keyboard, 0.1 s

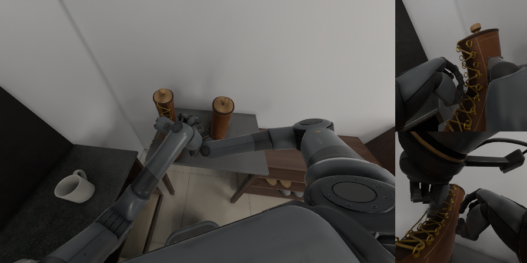R -90 483 477, -74 35 57, -2 -87 50, 3, tips 18 33 108, 25 60 109, 6 44 75, -13 40 67. L -170 481 448, -37 75 55, 78 57 -26, 0, tips 17 -40 108, 24 -50 109, 6 -45 65, -13 -42 58. Base. Camera 629, 0 76 65, 100 0 0

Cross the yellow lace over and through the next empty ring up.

L> d2 f1 w1
